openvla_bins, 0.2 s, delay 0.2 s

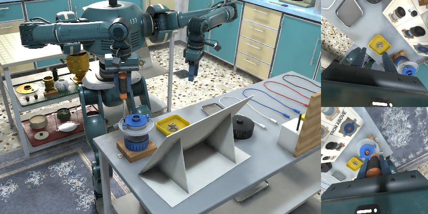R -131 -66 1119, -2 86 52, -99 6 -14, 29. L 135 -130 1329, -3 86 51, -38 46 -80, 47. Base. Camera 822, 2 -86 -51

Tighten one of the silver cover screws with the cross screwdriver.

128 131 130 129 107 115 0 128 128 128 128 128 128 110 128 128 128
